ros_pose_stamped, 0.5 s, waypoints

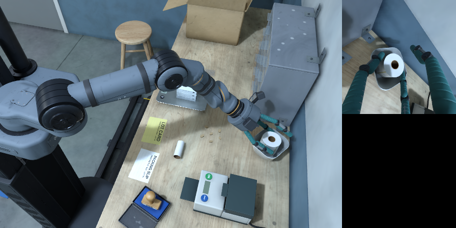R 824 263 77, 82 0 -57, 57 0 82, 88. Camera 604 -376 928, -17 60 -78, 96 26 0
pose: {position: {x: 0.8242, y: 0.2631, z: 0.0774}, orientation: {x: 0.627, y: 0.626, z: 0.329, w: 0.326}}
gripper: {position: 0.0883}

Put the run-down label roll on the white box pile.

pose: {position: {x: 0.8123, y: 0.2614, z: 0.1052}, orientation: {x: 0.627, y: 0.626, z: 0.328, w: 0.326}}
gripper: {position: 0.1123}
